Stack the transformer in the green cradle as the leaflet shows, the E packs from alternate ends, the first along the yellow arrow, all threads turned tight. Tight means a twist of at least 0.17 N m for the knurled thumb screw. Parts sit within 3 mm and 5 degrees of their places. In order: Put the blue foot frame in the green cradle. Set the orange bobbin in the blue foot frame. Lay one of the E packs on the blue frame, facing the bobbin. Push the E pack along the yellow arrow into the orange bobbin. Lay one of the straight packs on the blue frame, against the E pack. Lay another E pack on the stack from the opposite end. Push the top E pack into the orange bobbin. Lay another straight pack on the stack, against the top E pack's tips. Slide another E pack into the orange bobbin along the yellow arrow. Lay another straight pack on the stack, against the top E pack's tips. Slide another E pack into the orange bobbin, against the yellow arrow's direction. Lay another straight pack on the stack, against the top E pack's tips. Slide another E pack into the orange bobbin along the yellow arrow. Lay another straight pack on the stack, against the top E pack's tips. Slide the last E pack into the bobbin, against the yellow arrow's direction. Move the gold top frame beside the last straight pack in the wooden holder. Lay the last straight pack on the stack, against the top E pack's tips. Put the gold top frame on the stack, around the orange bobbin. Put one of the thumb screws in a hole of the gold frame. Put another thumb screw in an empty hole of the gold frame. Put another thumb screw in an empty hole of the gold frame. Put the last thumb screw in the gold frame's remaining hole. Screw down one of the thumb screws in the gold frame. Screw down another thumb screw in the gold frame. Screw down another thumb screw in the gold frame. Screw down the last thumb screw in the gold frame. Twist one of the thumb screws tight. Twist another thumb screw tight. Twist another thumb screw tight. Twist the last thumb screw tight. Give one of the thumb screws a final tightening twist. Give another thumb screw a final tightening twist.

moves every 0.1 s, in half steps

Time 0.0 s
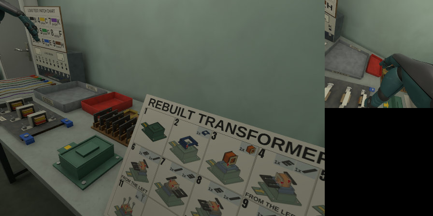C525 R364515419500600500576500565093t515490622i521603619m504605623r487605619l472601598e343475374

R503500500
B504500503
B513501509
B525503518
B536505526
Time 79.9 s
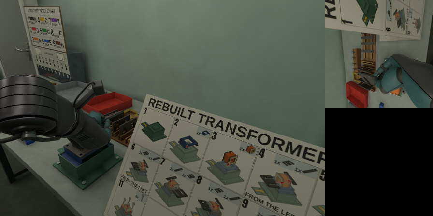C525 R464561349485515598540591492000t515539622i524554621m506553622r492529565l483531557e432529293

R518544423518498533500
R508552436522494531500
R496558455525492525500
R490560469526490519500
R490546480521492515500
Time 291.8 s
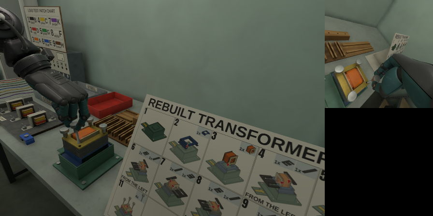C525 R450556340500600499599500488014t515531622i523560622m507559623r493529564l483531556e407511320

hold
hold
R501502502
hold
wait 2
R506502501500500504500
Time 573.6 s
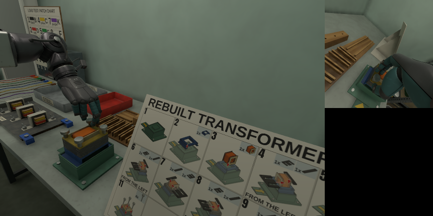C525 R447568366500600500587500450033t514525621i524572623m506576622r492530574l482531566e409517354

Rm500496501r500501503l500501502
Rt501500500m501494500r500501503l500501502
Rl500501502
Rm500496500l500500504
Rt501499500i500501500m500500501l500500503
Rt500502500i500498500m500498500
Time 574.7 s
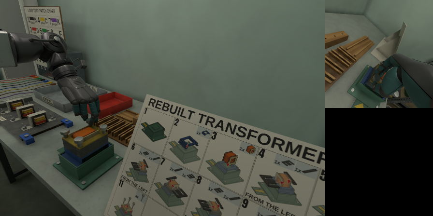C525 R447567366500600500587500450019t515530622i524565623m506564623r492531578l482532570e409517354

Rt500503500i500496500m500495500
Rt500503500i500496499m500501500
Rt500499500i499500500m500499500
Rt501509497i499496499m500495498r500500498l501500499
Rt502519493i498490498m499489496r500499496l501499497
Rt503525489i498486496m499486494l502499496
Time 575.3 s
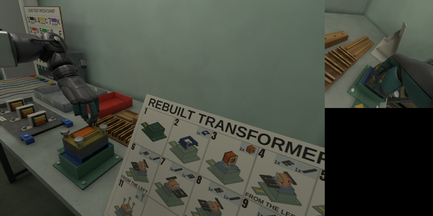C525 R447567366500600500587500450014t515533621i524562623m506562623r492531576l482531568e409517354

Rr500499496l502499496
Rt503524489i498486496m499486494r500499496l502500496
Rr500499496l501499496
Rr500499496l501499496
Ri497486496r500499496l500499496
R503502501501518502500r500499496
R503502501501546502500r500499496l500500498
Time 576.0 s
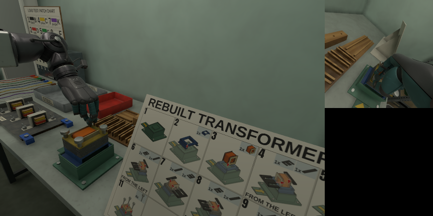C525 R447568366500600501584500446012t515534621i524562623m505561622r492529569l483530560e410517355

R502502499498546501500r500499496l501501498
R502502499498522501500
hold
Rm501487494r500500497l500501499
hold
R499502498500520500500
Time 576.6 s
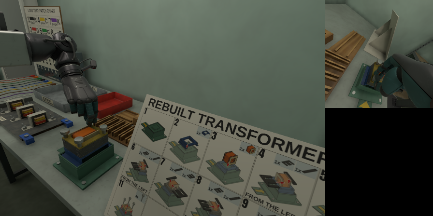C525 R447567366500600500571500430012t512534621i524561623m506561622r492528565l483531557e413517360

R500502500500548500500t508524489r500501498
R500502500500546500500
R500502500
Rt512524489
R499502498499502503500
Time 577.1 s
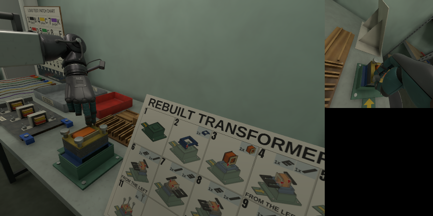C525 R447567366500600500551500414012t510534621i524560622m507562623r492529564l483531556e417517365

hold
Rt512523490
Rt506511496i499494498m499493497
Rt499500500i500501500m500501500r500499500
R500502500t500499500r500499500
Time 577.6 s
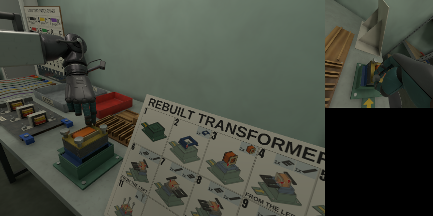C525 R447567366500600500551500414013t510533621i525561622m506562622r493529564l483531556e418517365

Rr500500499
Rt501499500i499500500m500501500r500501500
Ri500501500m500502500
Rt501494500i500505500m500506500r500500501l500500502
Rt503492500i500509500m500509500r499501505l499500506
Rt504493501i499508500m500510501r499501506l499500509
Rt503497501i499503500m500509501l499501510
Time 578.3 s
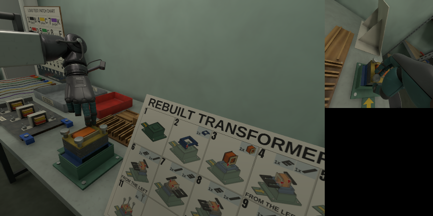C525 R447568366499600500550500414030t513525621i524570623m506570622r492529569l482531561e418517366

Rt502500501r500501503l500501505
Rr500501503
Rr500501503l500501502
Rr499501503
Rm500501501r499501503l500501502
Rl500500502
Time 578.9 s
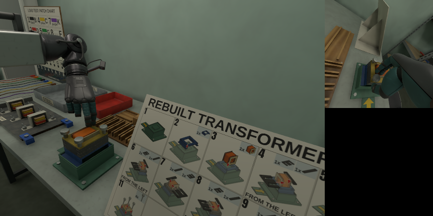C525 R447567366499600500550500414031t514525622i523570623m506574623r491531576l481533568e418517366

Rm500500501r500500502
Rm500500501
Rm500499501l501500501
Rt501498500i500501500m500500501l501500502
Rt501495499i500505500m499504500l501500501
Rt500492500i500508500m499509500l500500501
Rt500490500i500511500m499514500
Rt500489500i500511500m500518499
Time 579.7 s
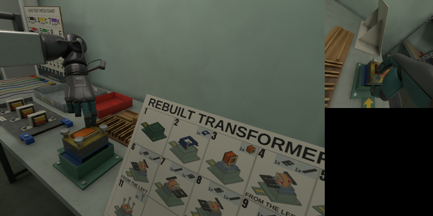C525 R447567366499600500550500414044t515518622i523577623m506578623r491531578l482532570e418517366

Rm500516499
hold
R502500499
Rm501495501
R502494499m501492501
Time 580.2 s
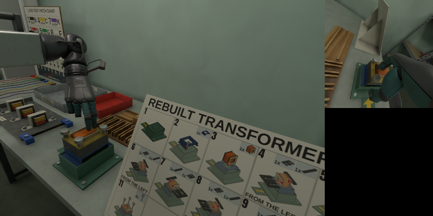C525 R447568366499600500550500414063t515510622i524585623m506591623r491531578l482532570e418517366

R503486501
R500466500500496500500m500496500
R494446499500490500500m500498500
R483436496500472500500
R473434491500450500500
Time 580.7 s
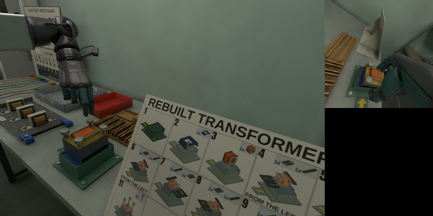C525 R444555365499600500564500423060t515510622i524585623m506585623r491531578l482532570e414507363

R463434485500436500500
R457436484500428500500
R454438486500424500500
R456438485500422500500
R456440485500424500500
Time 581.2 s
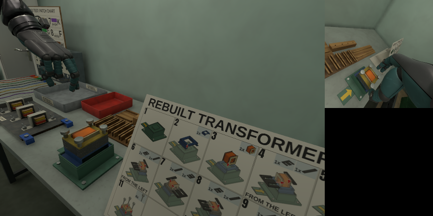C525 R432537361500600499599500484060t515510622i524585623m506585623r491531578l482532570e395492342

R458442486502428499500
R468454489503442501500
R480472494501462502500
R492486498500480500500
hold
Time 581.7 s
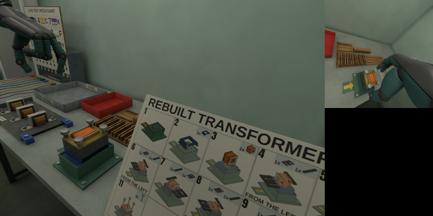C525 R425527359500600500597500523060t515510622i524585623m506585623r491531578l482532570e388484327

hold
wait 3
R504502500
hold
hold
hold
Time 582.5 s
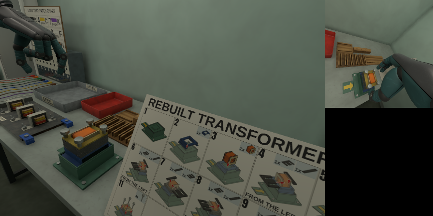C525 R425528359500600500597500523060t515510622i524585623m506585623r491531578l482532570e388484327

hold
hold
hold
hold
hold
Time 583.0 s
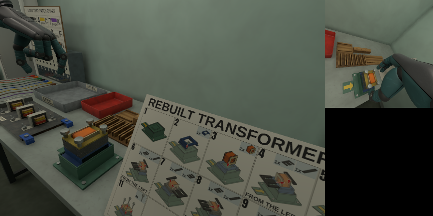C525 R425528359500600500597500523060t515510622i524585623m506585623r491531578l482532570e388484327

done
